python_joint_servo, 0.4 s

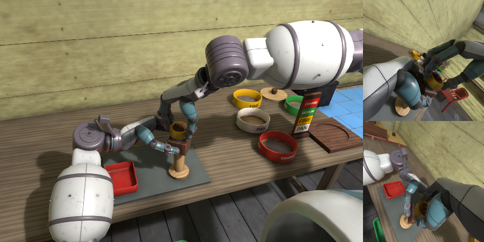R joints 127 6 -92 102 64 -64 54, 620 314 196, 2 -1 -100, 66 75 0, 49, tips 22 23 153, 31 91 155, 6 92 154. L joints 40 36 14 99 108 -83 18, 626 317 138, -31 -91 -26, -95 32 1, 52, tips 22 -22 153, 30 -94 155, 6 -94 154. Torso joints 374. Base. Camera 50 324 622, 82 -3 -58, -2 -100 1
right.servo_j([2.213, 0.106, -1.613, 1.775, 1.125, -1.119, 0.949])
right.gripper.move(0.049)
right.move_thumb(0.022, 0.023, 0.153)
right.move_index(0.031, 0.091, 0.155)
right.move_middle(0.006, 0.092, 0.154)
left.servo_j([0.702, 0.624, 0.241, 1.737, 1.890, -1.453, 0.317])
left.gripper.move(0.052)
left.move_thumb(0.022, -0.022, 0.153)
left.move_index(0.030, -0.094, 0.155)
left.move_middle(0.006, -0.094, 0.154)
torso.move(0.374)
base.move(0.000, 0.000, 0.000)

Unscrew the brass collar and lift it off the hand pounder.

right.servo_j([2.127, 0.143, -1.532, 1.650, 1.532, -0.965, 0.060])
right.gripper.move(0.034)
right.move_thumb(0.024, 0.054, 0.146)
right.move_index(0.030, 0.071, 0.150)
right.move_middle(0.007, 0.082, 0.152)
left.servo_j([0.702, 0.624, 0.240, 1.732, 1.891, -1.456, 0.313])
left.gripper.move(0.037)
left.move_thumb(0.024, -0.054, 0.145)
left.move_index(0.030, -0.073, 0.150)
left.move_middle(0.006, -0.081, 0.151)
torso.move(0.375)
